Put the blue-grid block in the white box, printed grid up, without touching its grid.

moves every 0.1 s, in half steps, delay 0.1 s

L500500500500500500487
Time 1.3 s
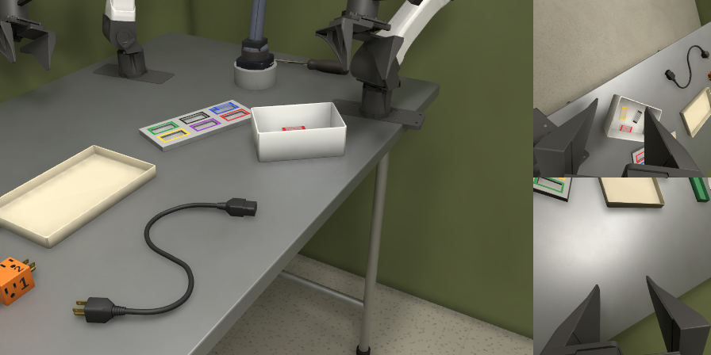C532 R382608530512580441441458431075 L541595491480583447412461473075

L487502507500500502500
L467502518501502508500
L439504534503506520500
L416504546505508536500
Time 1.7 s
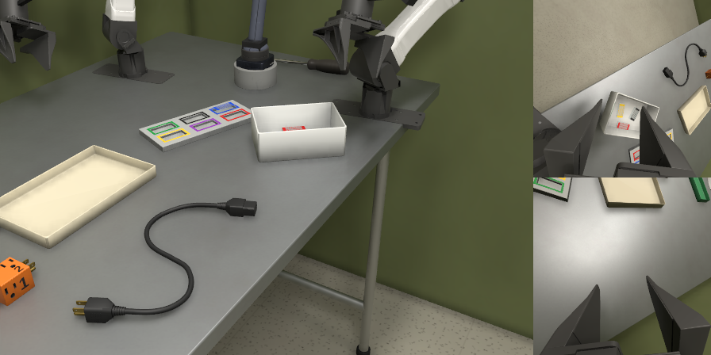C532 R382608530512580441441458431075 L535595494474582449414456473062

L400508559514512551500
L397516563522514558500
L395522569532514556500
L397528573542510551500
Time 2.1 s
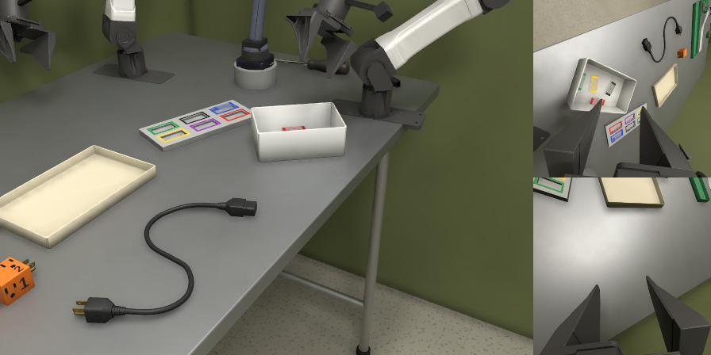C532 R382608530512580441441458431075 L514597506440571462435430471062

L399530573552504534500
L401538573559500514500
L405544569563500488500
L415544564563502466500
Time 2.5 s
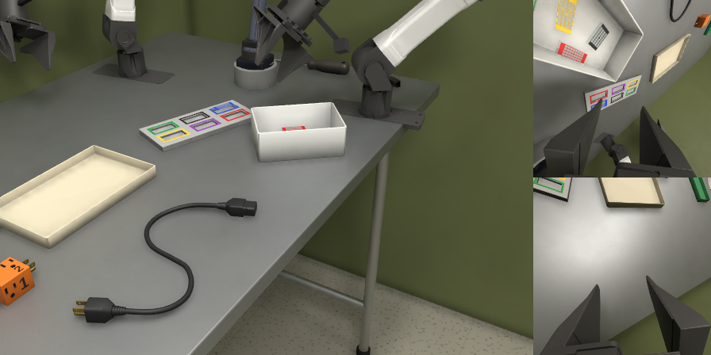C532 R382608530512580441441458431075 L494604520430571491443438446062

L422540557559506454500
L432542551552510448500
L447546540542510447500
L460548533531508452500
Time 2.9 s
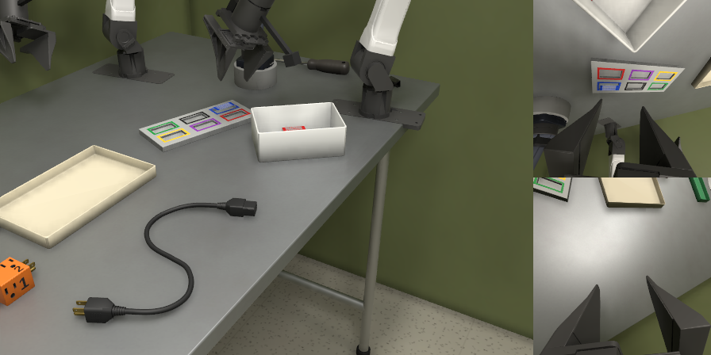C532 R382608530512580441441458431075 L478611530456586525425480437062

L476542520518504467500
L489538513509500481500
L501526510503498488500
hold
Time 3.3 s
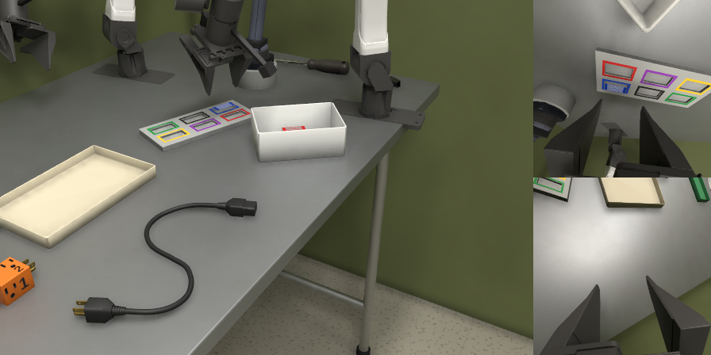C532 R382608530512580441441458431075 L473618533468588535421496439062

hold
hold
hold
hold
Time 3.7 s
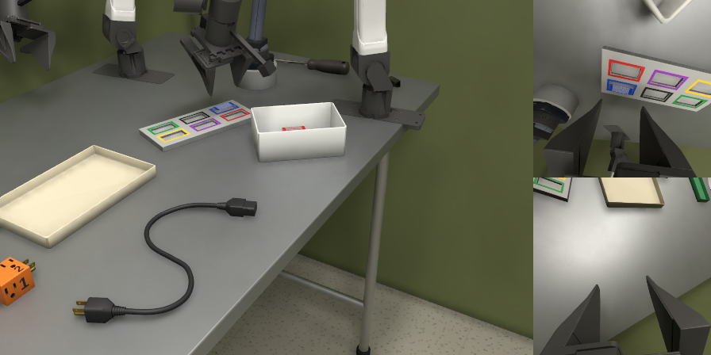C532 R382608530512580441441458431075 L474618533469589535421497439062

L504504502
L501514512498498498500
L497526520498498502500
L497536520498498502500
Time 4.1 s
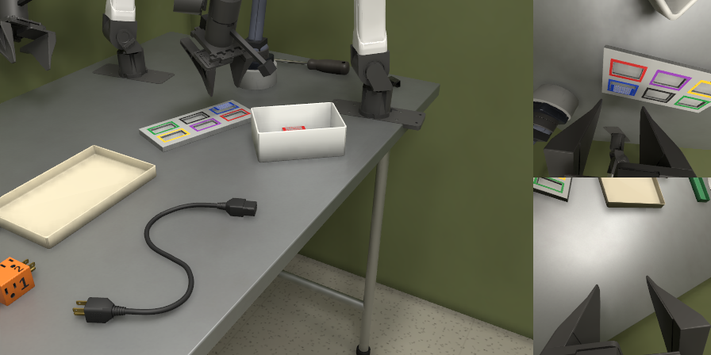C532 R382608530512580441441458431075 L474619535469589534422496438062

L499540514
L500538506498500500500
L502534502
L502528502
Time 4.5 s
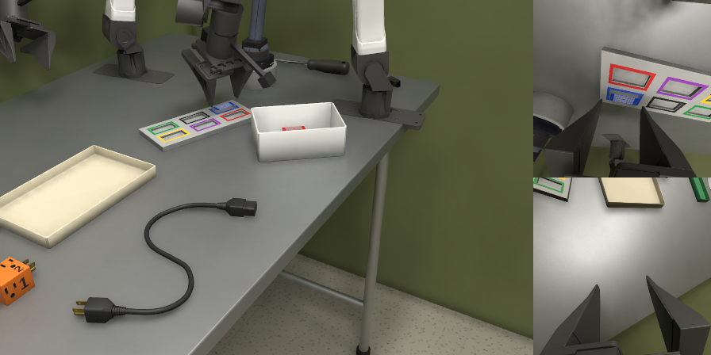C532 R382608530512580441441458431075 L473627537468589532422495438062

L500522502
L500514500
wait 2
L500512500500500500479
hold
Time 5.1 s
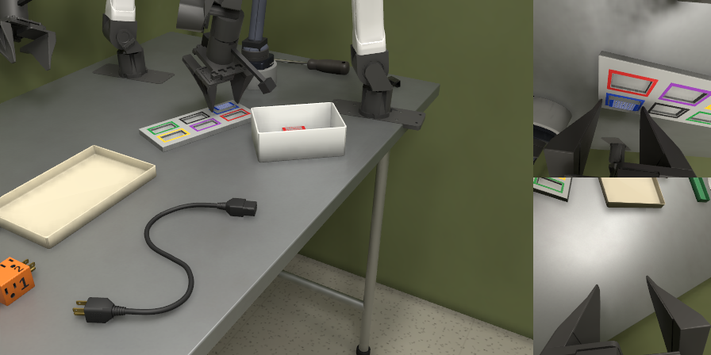C532 R382608530512580441441458431075 L473629537468589532422495438062

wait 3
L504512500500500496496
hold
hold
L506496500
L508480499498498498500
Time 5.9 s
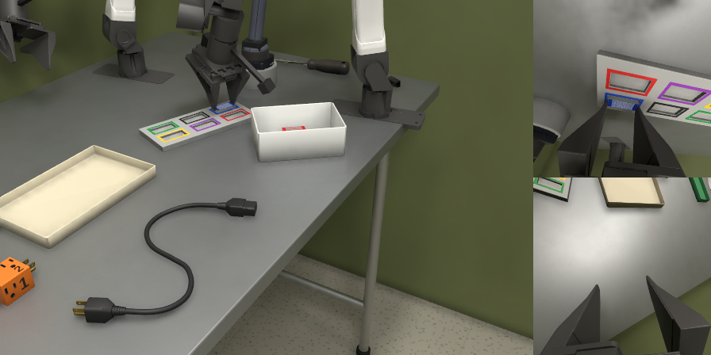C532 R382608530512580441441458431075 L473629537467589532422494437044

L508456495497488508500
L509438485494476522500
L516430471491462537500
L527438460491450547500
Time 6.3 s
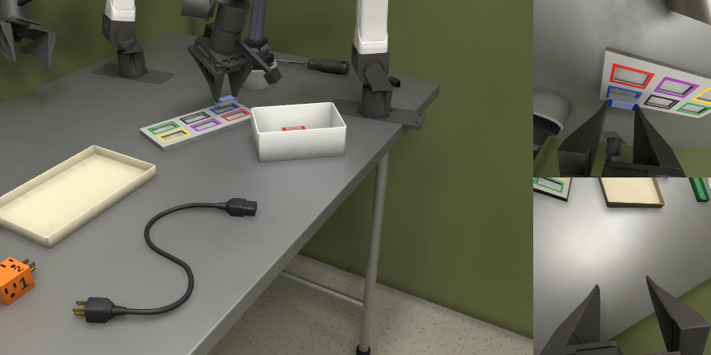C532 R382608530512580441441458431075 L474620535456586525430485430045

L540448447494440550500
L549458437499436546504
L559468430506436534500
L566476422515438519500
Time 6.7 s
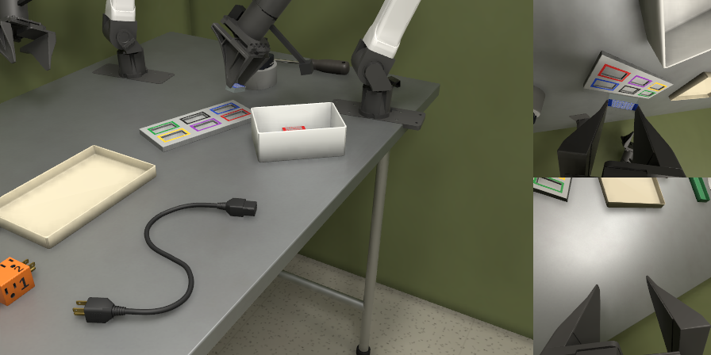C532 R382608530512580441441458431075 L483609524427568496473466410044

L570482417524442498500
L576488419531448480500
L575496427534456468500
L571502435534464466500
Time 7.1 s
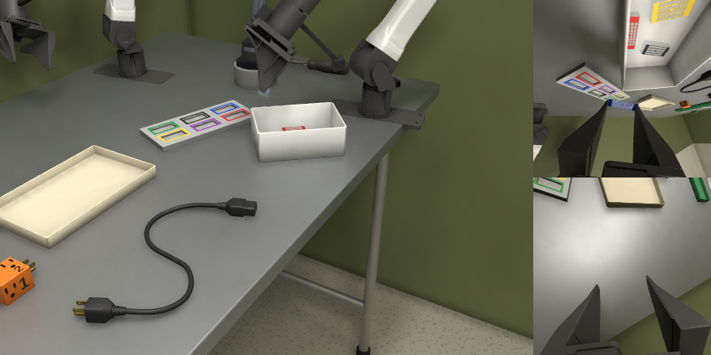C532 R382608530512580441441458431075 L498607507436574480509482402044

L562512442530472470500
L551518454524482478500
L534522470513490487500
L519522483
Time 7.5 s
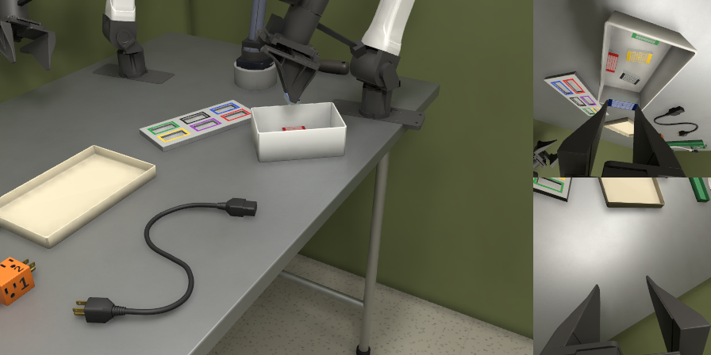C532 R382608530512580441441458431075 L510610497453587487523498403044

L509514493502496498500
hold
L500502500
hold
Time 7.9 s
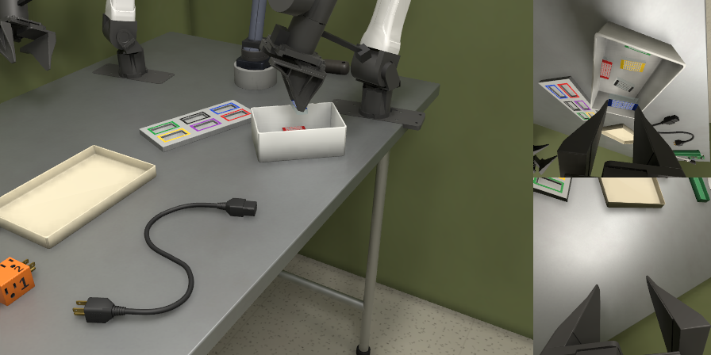C532 R382608530512580441441458431075 L511612496455588487525498403044

hold
L502520496498500498500
L502540494498500496500
L502556494
L500556496
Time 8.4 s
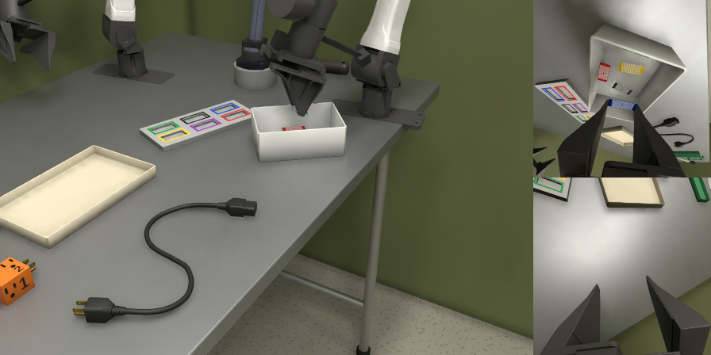C532 R382608530512580441441458431075 L511617495456589486525498403044

L498544498
L498530498
L500516498
hold
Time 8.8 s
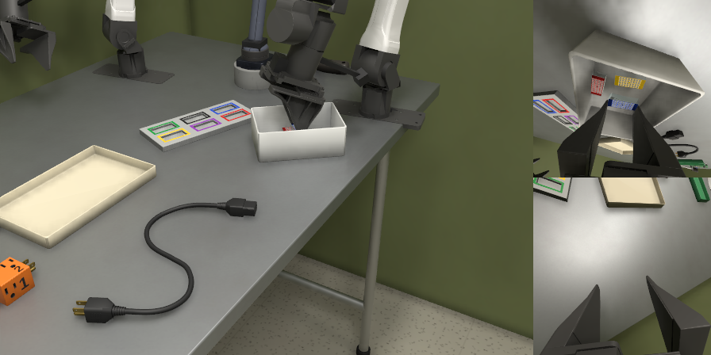C532 R382608530512580441441458431075 L511624495456589487525497403044

hold
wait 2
L502512500
L502522500
L502526500498498498500
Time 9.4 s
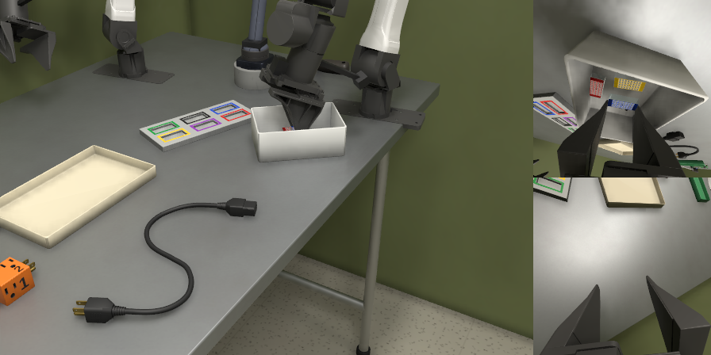C532 R382608530512580441441458431075 L511626495456589486525497403044

L500522498
L498518496
L498514498
hold
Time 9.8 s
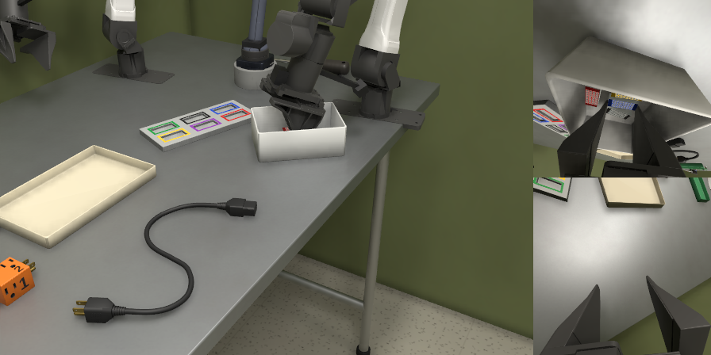C532 R382608530512580441441458431075 L511630495457589485526496403044

hold
L500508500500500500510
L500508500500500500507
hold
hold
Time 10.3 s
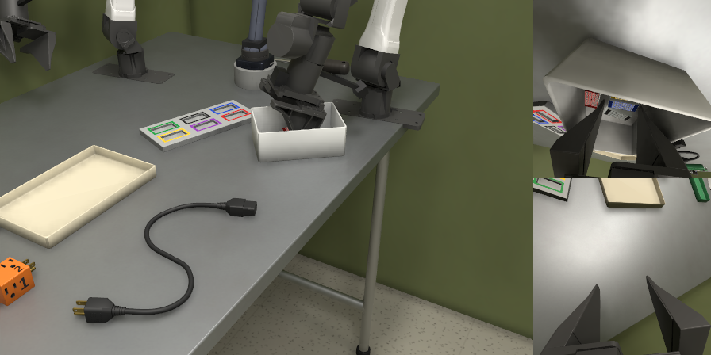C532 R382608530512580441441458431075 L512630495457589486526497403051

L496498498
L498484498
L498462498
L496438498
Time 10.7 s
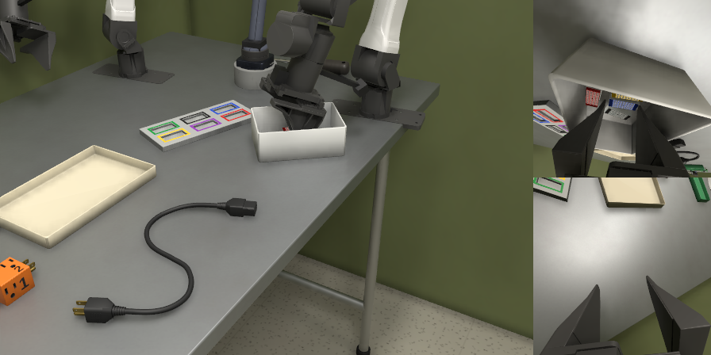C532 R382608530512580441441458431075 L512627495458589486525497403051

L496414496496500506500
L496394496491500513500
L496386496480502527500
L496390498467500542500
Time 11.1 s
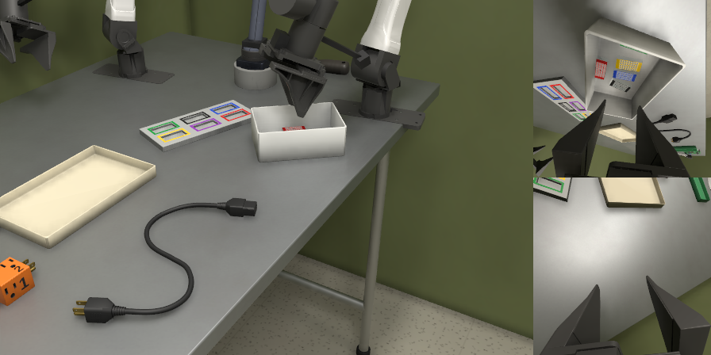C532 R382608530512580441441458431075 L510608493449583479526492404051

L498410500463500545500
L498436500467500540500
L498468500480502527500
hold
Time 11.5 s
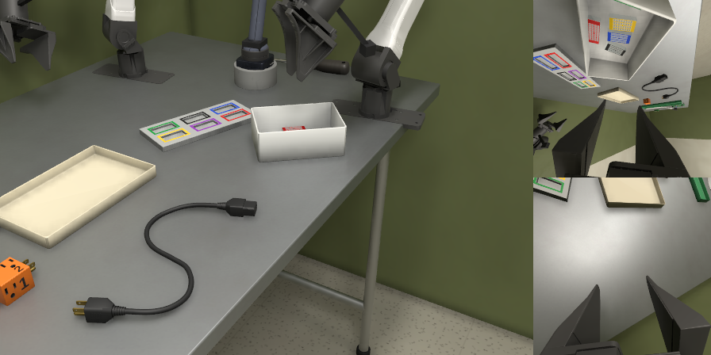C532 R382608530512580441441458431075 L510594493431563463530479407051

L498496502
hold
hold
L498498500
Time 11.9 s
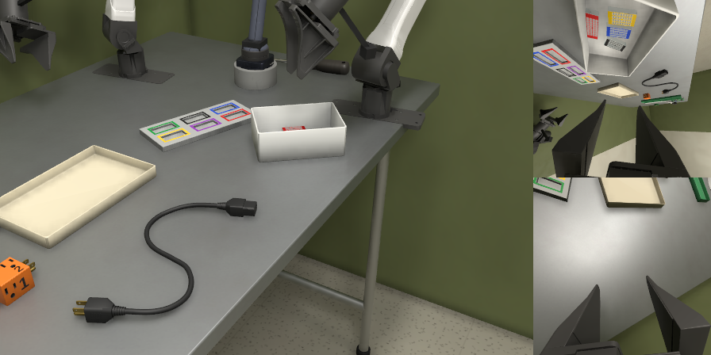C532 R382608530512580441441458431075 L510593493429560463530478407051

hold
hold
hold
hold
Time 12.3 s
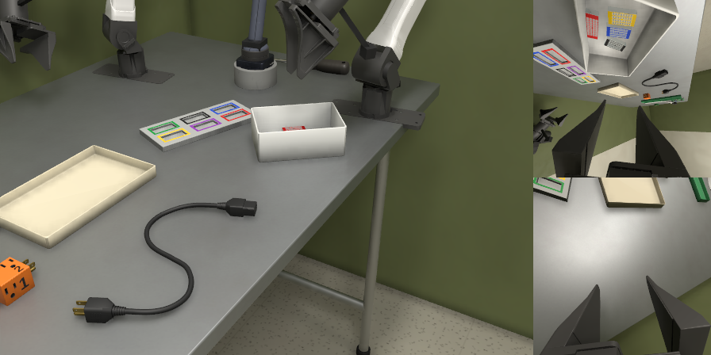C532 R382608530512580441441458431075 L510593493429560463530478407051

hold
hold
hold
hold
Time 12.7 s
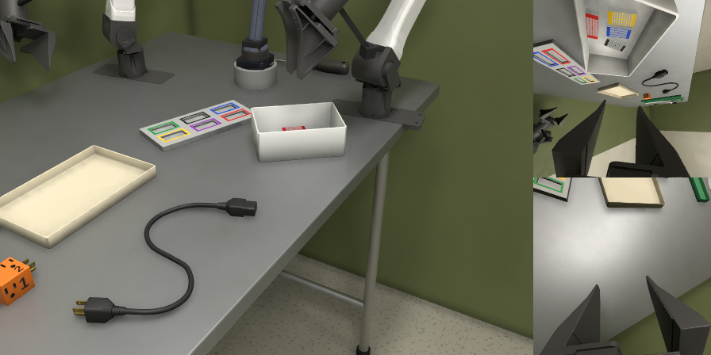C532 R382608530512580441441458431075 L510593493429560463530478407051

done
